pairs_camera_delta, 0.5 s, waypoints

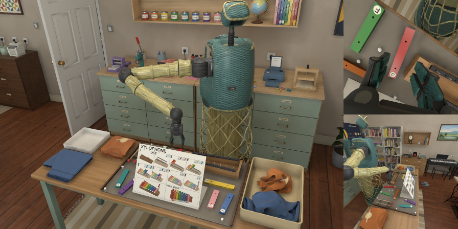R 38 200 1986, 4 88 47, 99 3 -14, 59. Base. Camera 1266, -5 -88 -48

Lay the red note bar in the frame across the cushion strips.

position x=-1 y=+19 z=+20 rotation rx=+0.4 ry=+3.4 rz=+2.1 | base forward=+0 left=+0 turn_left=+0.0
